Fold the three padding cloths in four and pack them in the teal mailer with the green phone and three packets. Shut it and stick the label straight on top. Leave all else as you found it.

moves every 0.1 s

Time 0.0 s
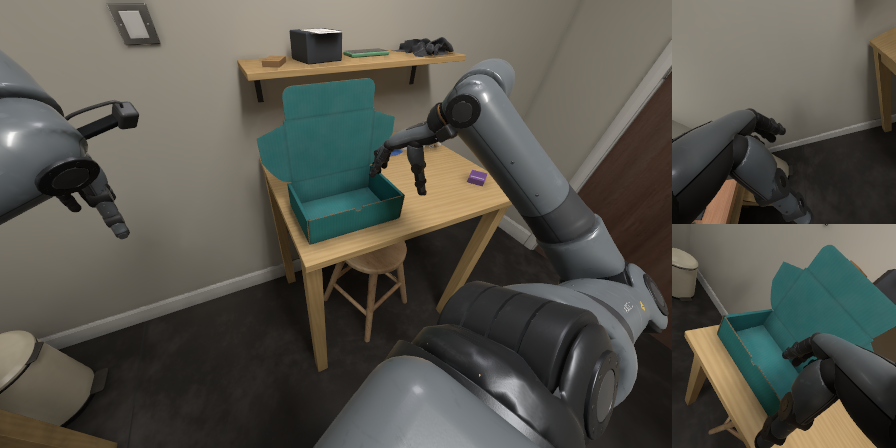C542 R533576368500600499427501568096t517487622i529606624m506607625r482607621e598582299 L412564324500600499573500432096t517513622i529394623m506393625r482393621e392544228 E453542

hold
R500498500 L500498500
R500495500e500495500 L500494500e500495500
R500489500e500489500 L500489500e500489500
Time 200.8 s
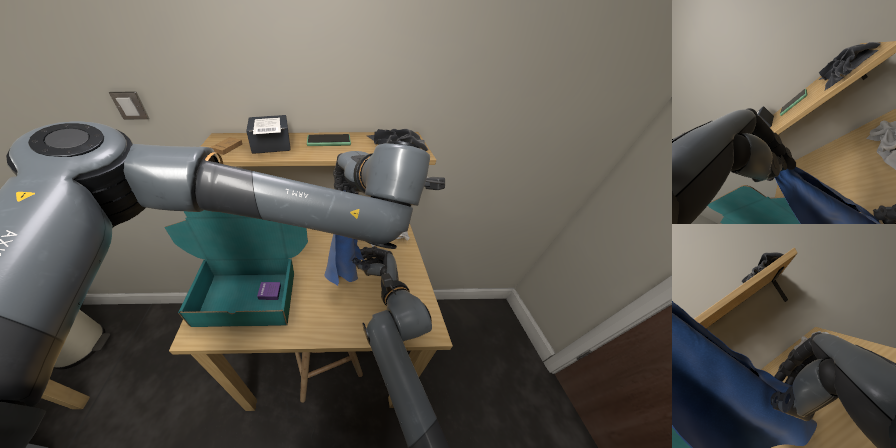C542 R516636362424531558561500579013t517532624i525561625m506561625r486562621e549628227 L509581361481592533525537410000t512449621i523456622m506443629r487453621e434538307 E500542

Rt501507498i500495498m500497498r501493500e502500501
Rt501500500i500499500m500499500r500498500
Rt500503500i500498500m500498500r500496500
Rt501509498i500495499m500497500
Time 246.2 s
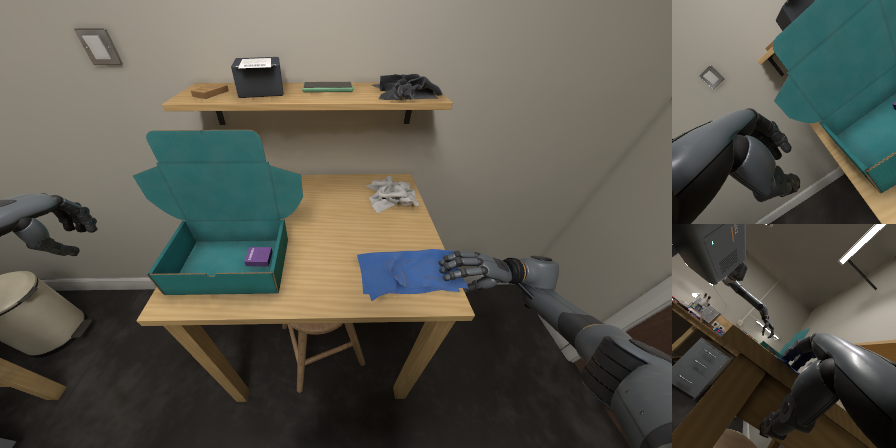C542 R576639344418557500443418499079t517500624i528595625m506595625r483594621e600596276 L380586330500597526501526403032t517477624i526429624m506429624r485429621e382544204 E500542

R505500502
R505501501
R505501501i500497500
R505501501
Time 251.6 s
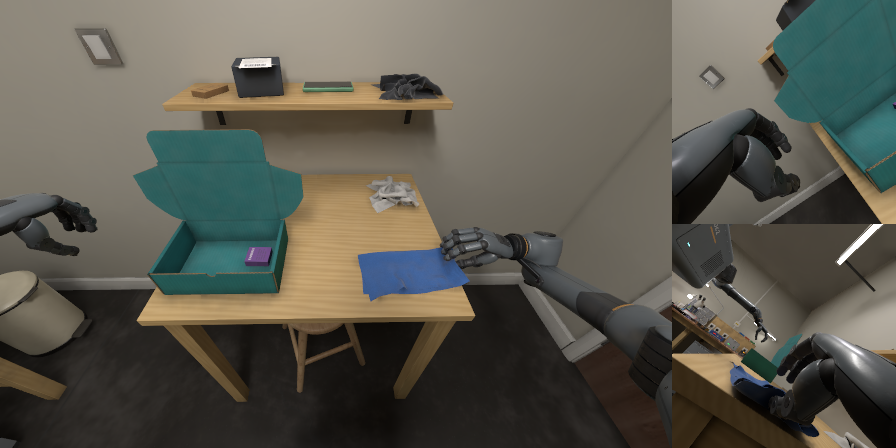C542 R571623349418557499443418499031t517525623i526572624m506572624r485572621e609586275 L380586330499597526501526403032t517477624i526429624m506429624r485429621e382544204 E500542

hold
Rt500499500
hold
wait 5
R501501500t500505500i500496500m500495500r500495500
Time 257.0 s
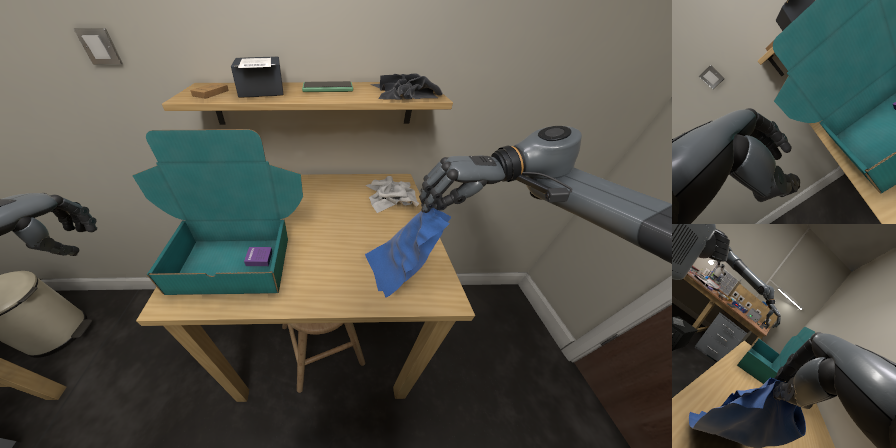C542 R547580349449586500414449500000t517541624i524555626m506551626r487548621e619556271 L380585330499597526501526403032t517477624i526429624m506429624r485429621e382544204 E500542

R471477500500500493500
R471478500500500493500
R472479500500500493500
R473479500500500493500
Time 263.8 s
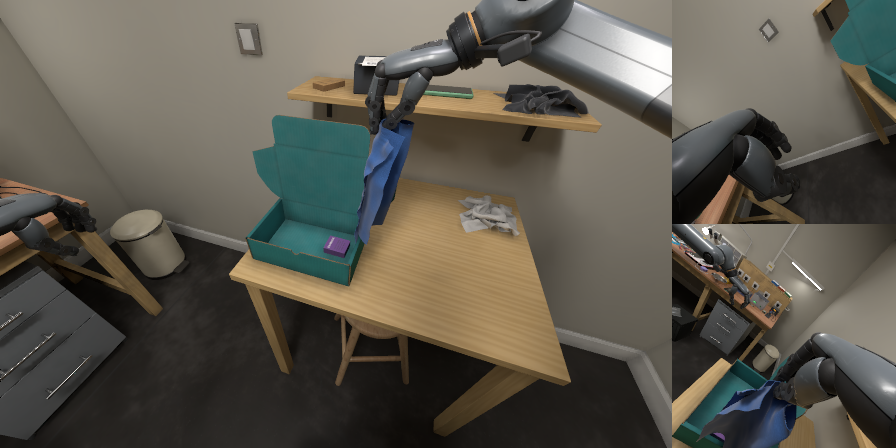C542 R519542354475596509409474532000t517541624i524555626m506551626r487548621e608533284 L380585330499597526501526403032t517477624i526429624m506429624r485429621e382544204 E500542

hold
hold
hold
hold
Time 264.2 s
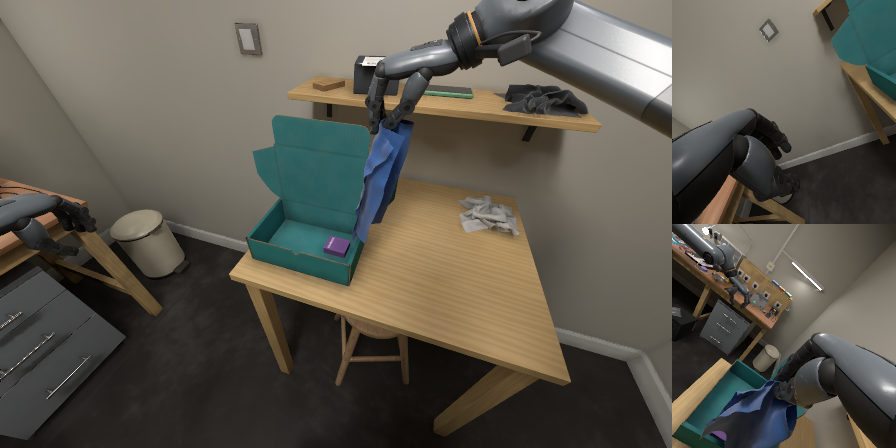C542 R519542354475596509409474532000t517541624i524555626m506551626r487548621e608533284 L380585330499597526501526403032t517477624i526429624m506429624r485429621e382544204 E500542

R501500500
hold
hold
L501500500
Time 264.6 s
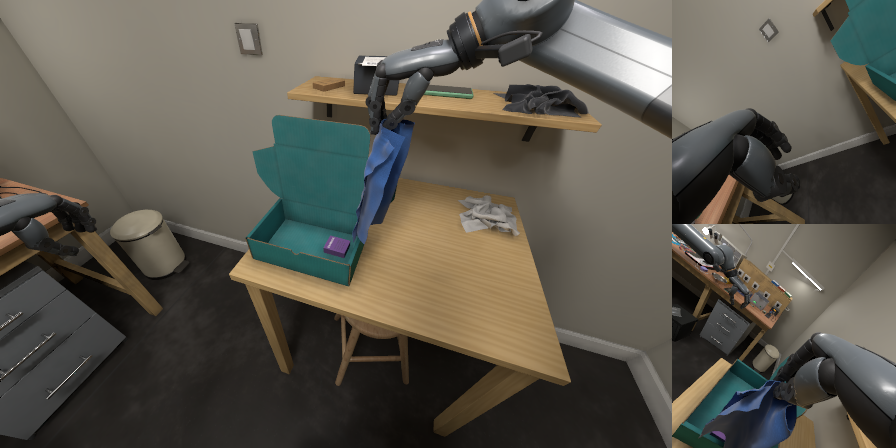C542 R519542354475596509409474532000t517541624i524555626m506551626r487548621e608533283 L380585330499597526501526403032t517477624i526429624m506429624r485429621e382544204 E500542

hold
hold
hold
hold
hold
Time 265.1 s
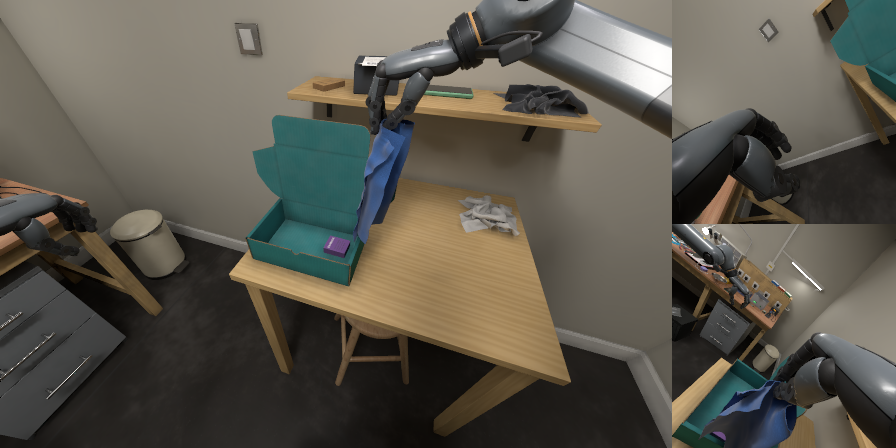C542 R519542354475596509409474532000t517541624i524555626m506551626r487548621e608533283 L380586330500597526501526403032t517477624i526429624m506429624r485429621e382543204 E500542

hold
R495500501
R489500503 L499500500
R485500505 L499500500
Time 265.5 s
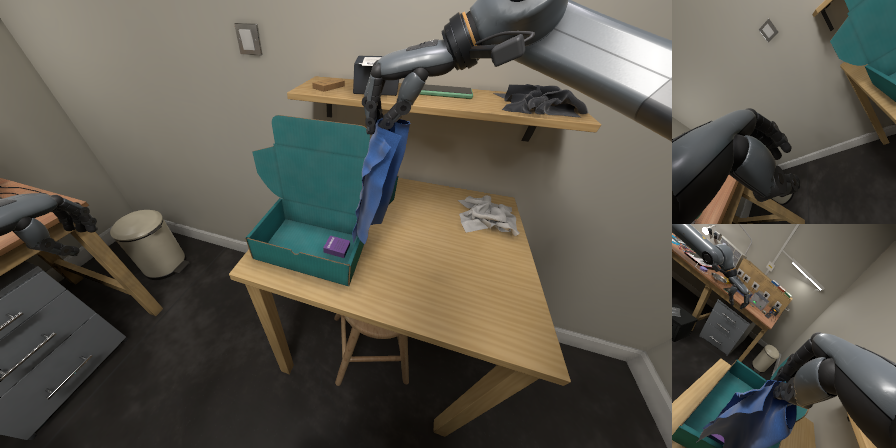C542 R517542354475596509409474532000t517541624i524555626m506551626r487548621e606533285 L380585330499597526501526403032t517477624i526429624m506429624r485429621e382543204 E500542

R484500505
R482500505
R481501506
R479501507500500500500
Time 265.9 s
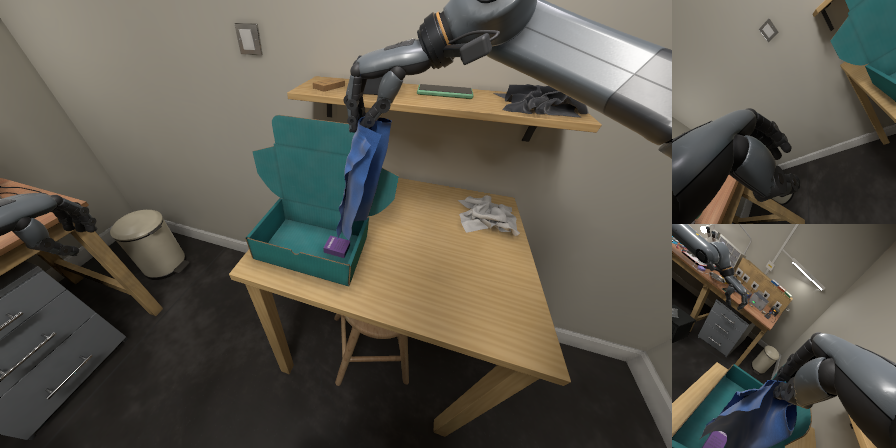C542 R511542356475597509409474532000t517541624i524555626m506551626r487548621e602532290 L380585330499597526501526403032t517477624i526429624m506429624r485429621e382543204 E500542

R478501507
R477502508
R477503508500500500500
R475505508
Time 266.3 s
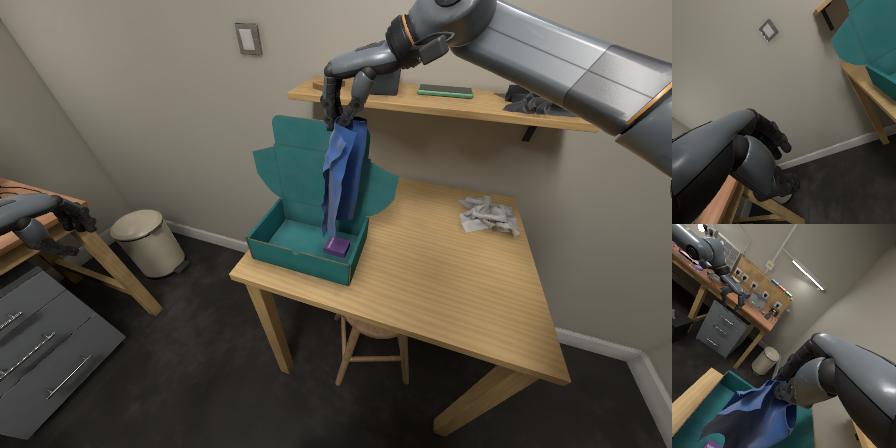C542 R499543360476597509409474532000t517541624i524555626m506551626r487548621e594531295 L380585330499597526501526403032t517477624i526429624m506429624r485429621e382543204 E500542

R475509509
R477512508
R481514507
R487516505
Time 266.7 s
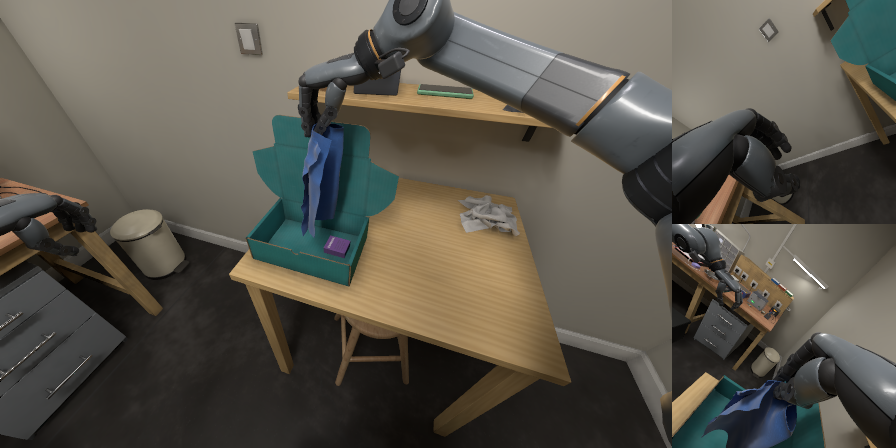C542 R489548364476597509409474532000t517541624i524555626m506551626r487548621e587532300 L380586330499597526501526403032t517477624i526429624m506429624r485429621e382543204 E500542

R493518503
R496518501
R496519501
R497520501
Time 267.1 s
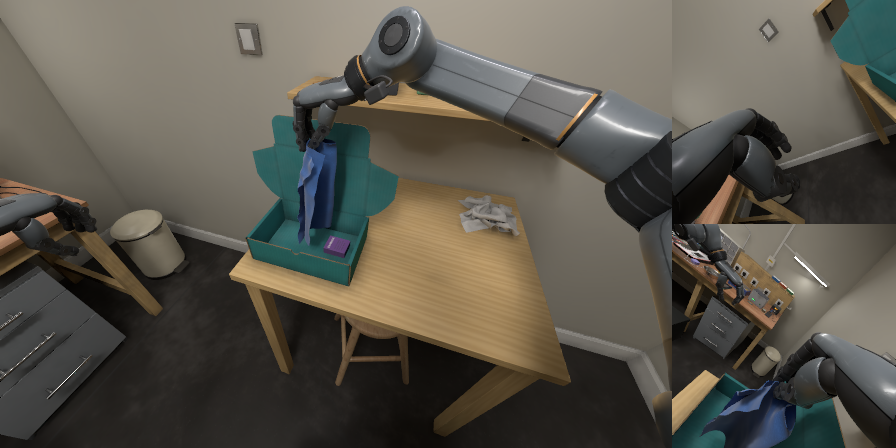C542 R487556365476597509409474532000t517541624i524555626m506551626r487548621e586536301 L380585330499597526501526403032t517477624i526429624m506429624r485429621e382543204 E500542

R498519500
R499517500
R499513500
R499508500
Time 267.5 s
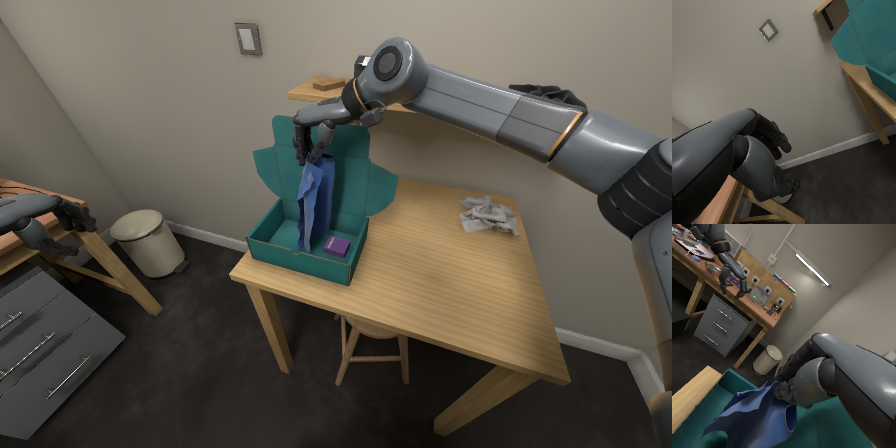C542 R486564365476597509409474532000t517541624i524555626m506551626r487548621e587539301 L380585330499597526501526403032t517477624i526429624m506429624r485429621e382543204 E500542

hold
hold
hold
hold
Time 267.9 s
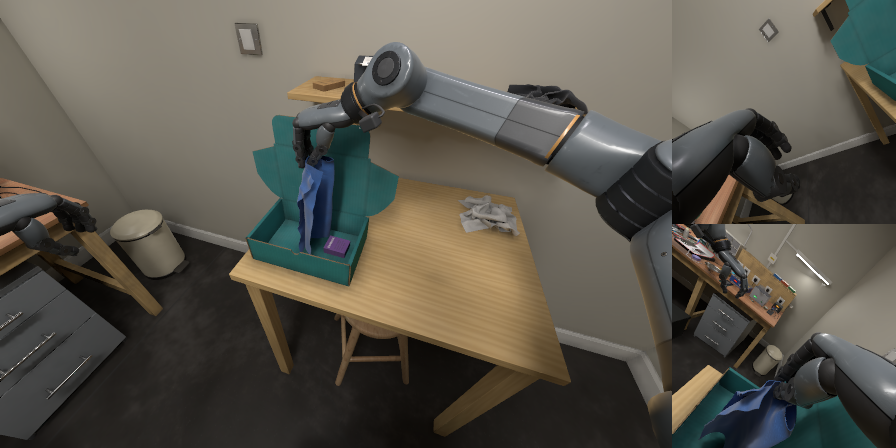C542 R486565365476597509409474532000t517541624i524555626m506551626r487548621e587539302 L380585330500597526501526403032t517477624i526429624m506429624r485429621e382543204 E500542

hold
hold
hold
R504502499
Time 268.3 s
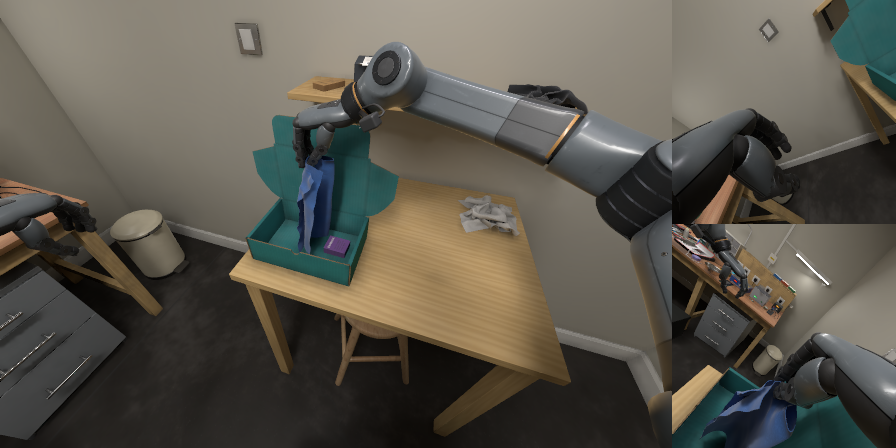C542 R486565365476597509409474532000t517541624i524555626m506551626r487548621e587539302 L380585330500597526501526403032t517477624i526429624m506429624r485429621e382543204 E500542

R507504498
R507506497
R506508498
R503511499
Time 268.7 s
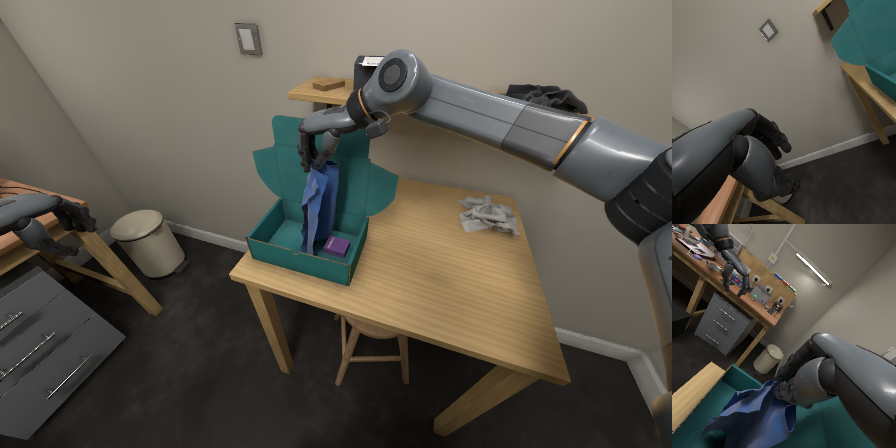C542 R488567364476597509409474532000t517541624i524555626m506551626r487548621e590541300 L380585330499597526501526403032t517477624i526429624m506429624r485429621e382543204 E500542

R499512501
R495512502
R493511502
R489510503
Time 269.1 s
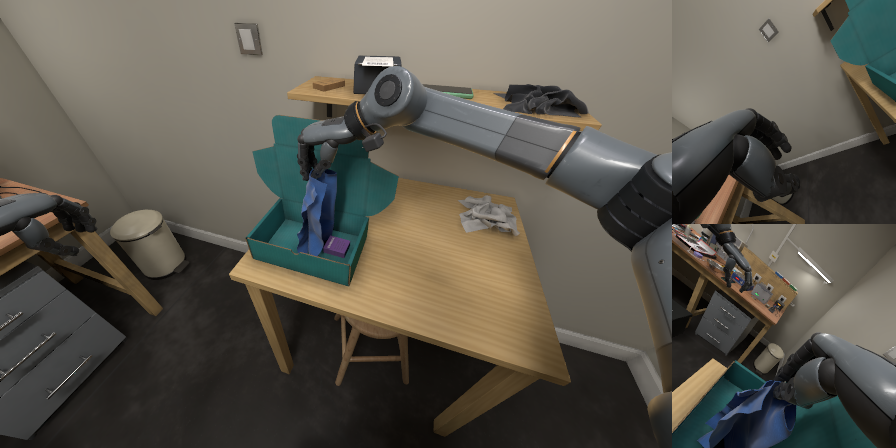C542 R487572365476597509409474532000t517541624i524555626m506551626r487548621e589543301 L380585330499597526501526403032t517477624i526429624m506429624r485429621e382543204 E500542

R486508505
R484507506
R483507506
R484509505
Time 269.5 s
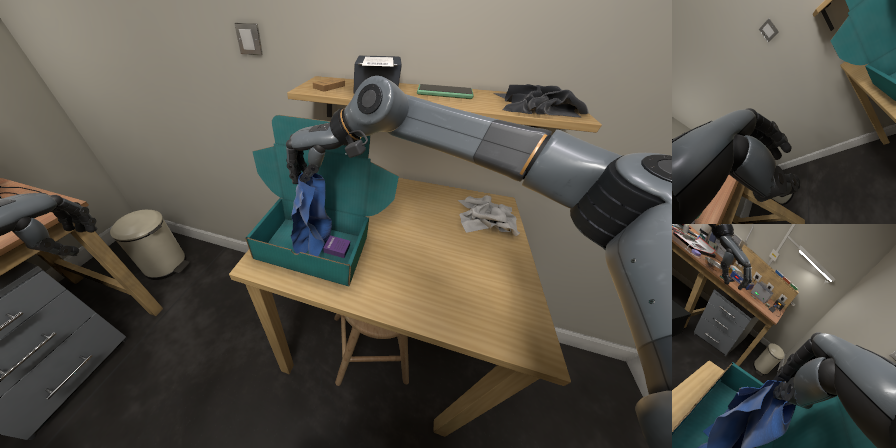C542 R480576367476597509409474532000t517541624i524555626m506551626r487548621e583544304 L380585330499597526501526403032t517477624i526429624m506429624r485429621e382543204 E500542

R485509505
R485509506
R485509506
R485510505
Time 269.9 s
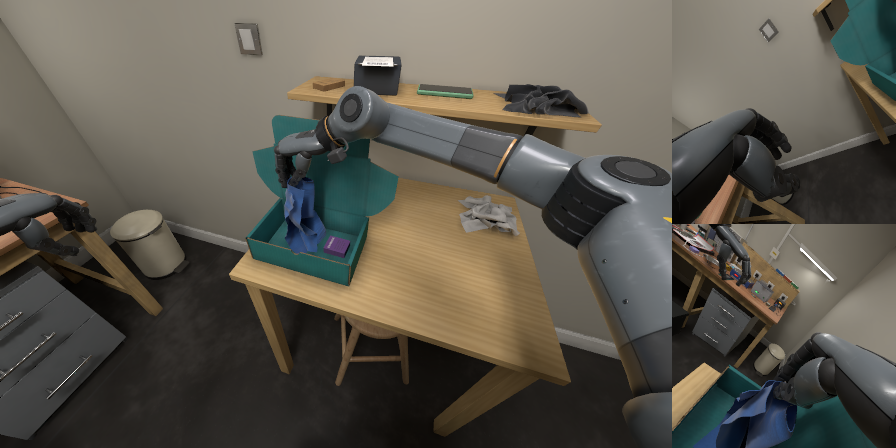C542 R474580369476597509409474532000t517541624i524555626m506551626r487548621e576546307 L380585330499597526501526403032t517477624i526429624m506429624r485429621e382543204 E500542

R486510504
R487510504
R487510505
R488510504
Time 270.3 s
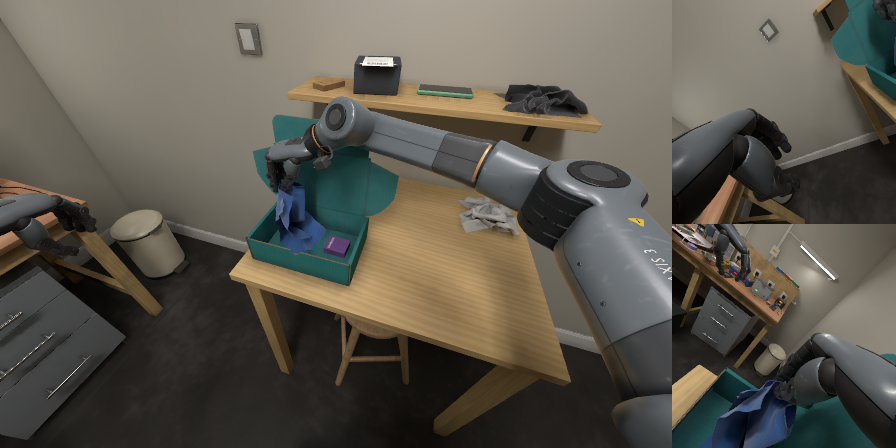C542 R467585371476597509409474532000t517541624i524555626m506551626r487548621e570549309 L380585330499597526501526403032t517477624i526429624m506429624r485429621e382543204 E500542

R488510504
R489509504
R490509503
R492508503
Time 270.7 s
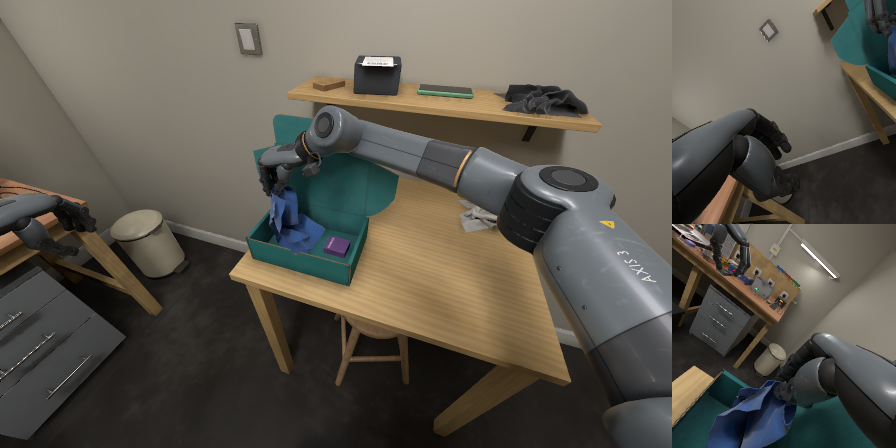C542 R463589373476597509409474532000t517541624i524555626m506551626r487548621e565551310 L380585330499597526501526403032t517477624i526429624m506429624r485429621e382543204 E500542

R493508502
R494507502
R495505502
R497502501
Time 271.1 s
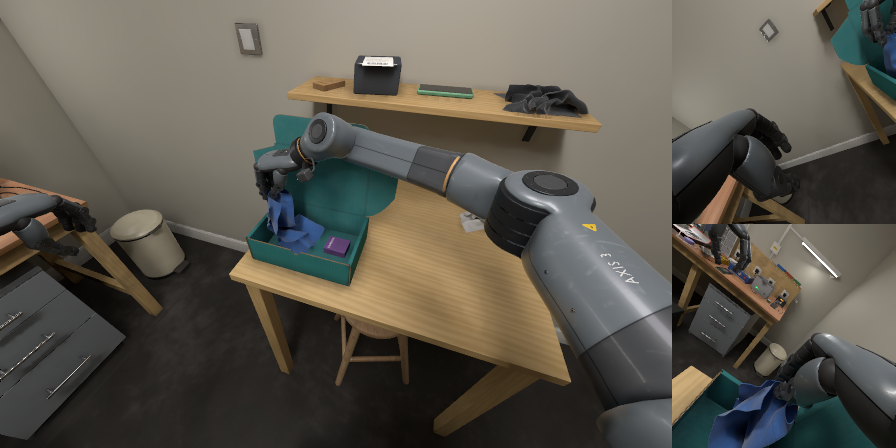C542 R460592374476597509409474532000t517541624i524555626m506551626r487548621e562553310 L380585330499597526501526403032t517477624i526429624m506429624r485429621e382543204 E500542

R500501500
hold
hold
hold
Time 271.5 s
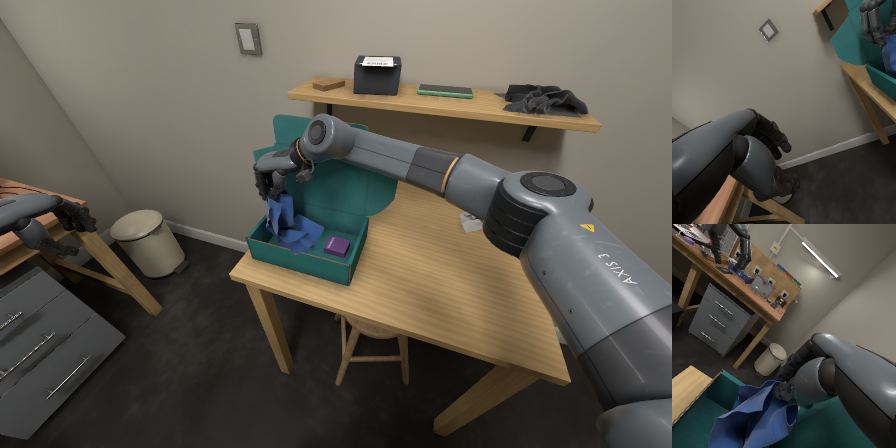C542 R460592374476597509409474532000t517541624i524555626m506551626r487548621e562553310 L380585330499597526501526403032t517477624i526429624m506429624r485429621e382543204 E500542

R502497499
R504493498
R507491497
R509490496
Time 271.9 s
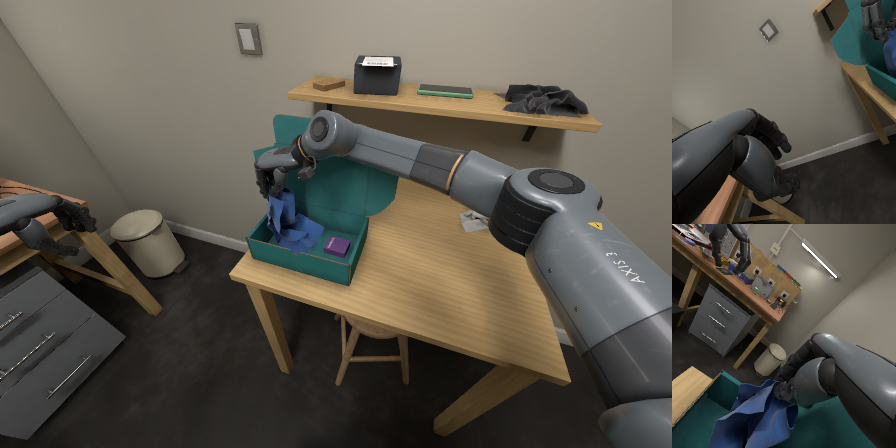C542 R461590373476597509409474532000t517541624i524555626m506551626r487548621e564551310 L380586330500597526501526403032t517477624i526429624m506429624r485429621e382543204 E500542

R510488496
R510486496
R509485496
R508483496
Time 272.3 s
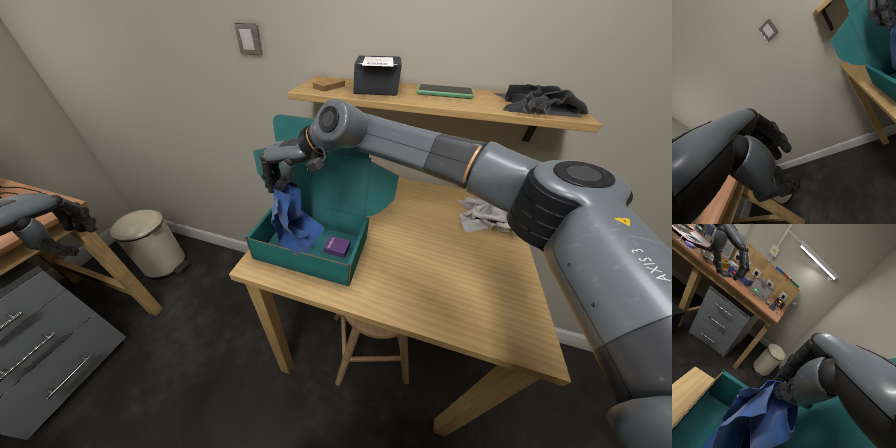C542 R465585372476597509409474532000t517541624i524555626m506551626r487548621e569548309 L380586330500597526501526403032t517477624i526429624m506429624r485429621e382543204 E500542

R507482496
R508481496
R507480496
R507478496
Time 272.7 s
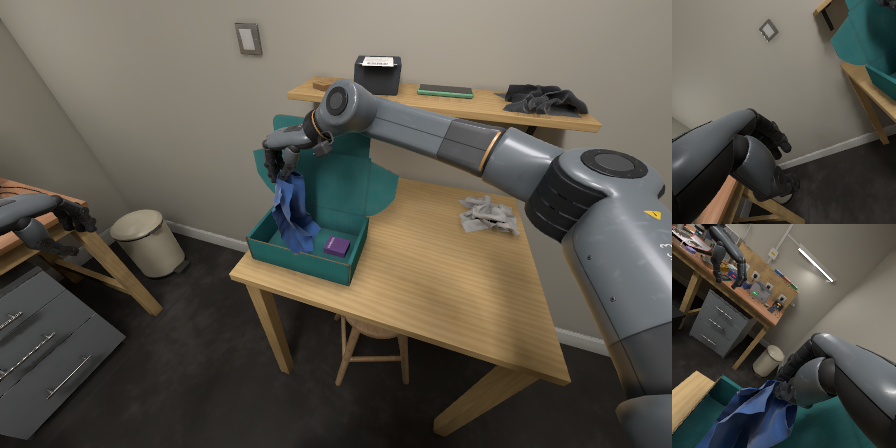C542 R469576370476597509409474532000t517541624i524555626m506551626r487548621e572544308 L380585330500597526501526403032t517477624i526429624m506429624r485429621e382543204 E500542

R505478496
R504479496
R502480497499500498500
R499482498498500496500
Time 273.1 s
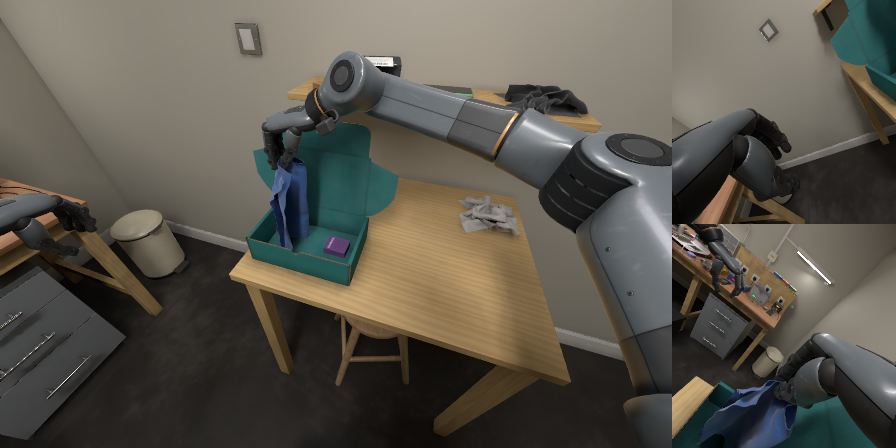C542 R471567369477597508409475532000t517541624i524555626m506551626r487548621e573539307 L380585330499597526501526403032t517477624i526429624m506429624r485429621e382543204 E500542

R493483500498500495500
R489487500497500493500
R488492502498500494500
R488497503499500496500
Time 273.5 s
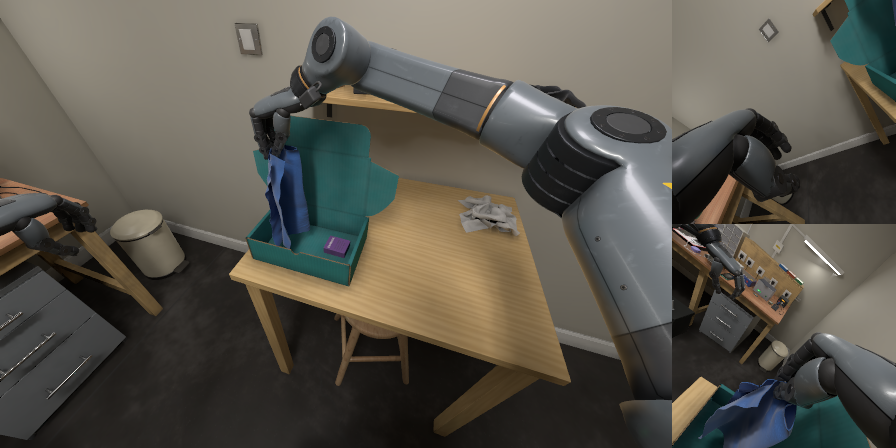C542 R467561369485599505407484533000t517541624i524555626m506551626r487548621e564533307 L380586330499597526501526403032t517477624i526429624m506429624r485429621e382543204 E500542

R489502504
R489505504
R491506504
R492506503
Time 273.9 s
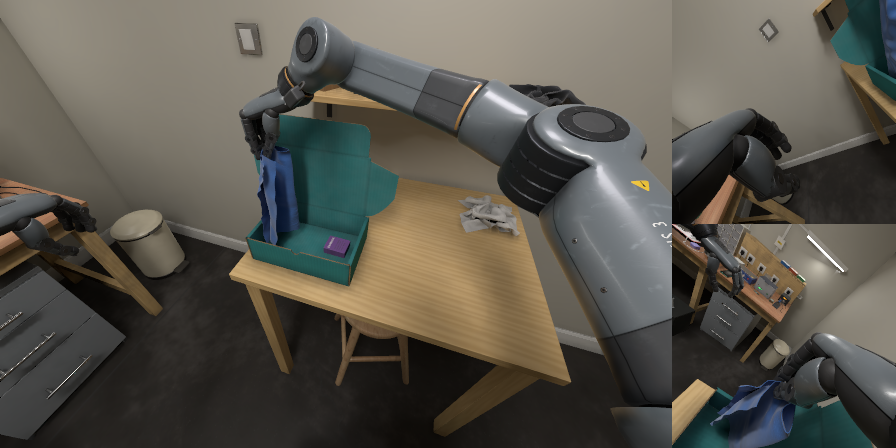C542 R462563370487599504407486533000t517541624i524555626m506551626r487548621e558534308 L380585330499597526501526403032t517477624i526429624m506429624r485429621e382543204 E500542

R495504502
hold
hold
hold
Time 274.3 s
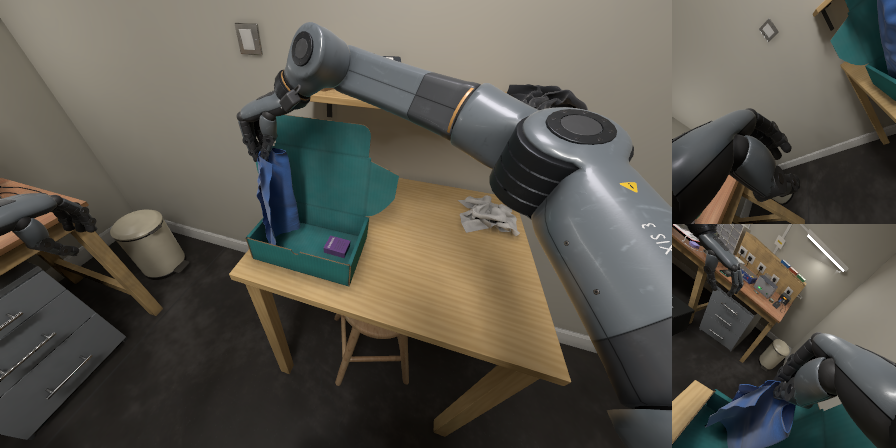C542 R461564371487599505407486533000t517541624i524555626m506551626r487548621e557534308 L380586330500597526501526403032t517477624i526429624m506429624r485429621e382543204 E500542

hold
hold
hold
R500500499
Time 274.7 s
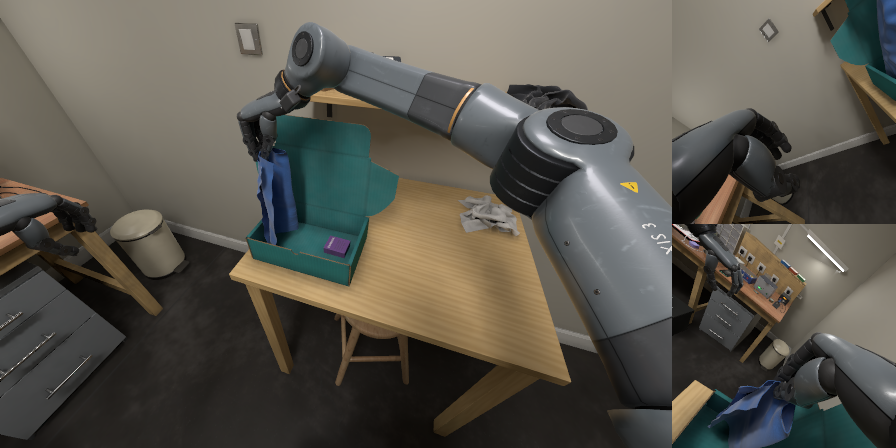C542 R461564371487599505407486533000t517541624i524555626m506551626r487548621e557534308 L380586330500597526501526403032t517477624i526429624m506429624r485429621e382543204 E500542

hold
R500500500
hold
hold
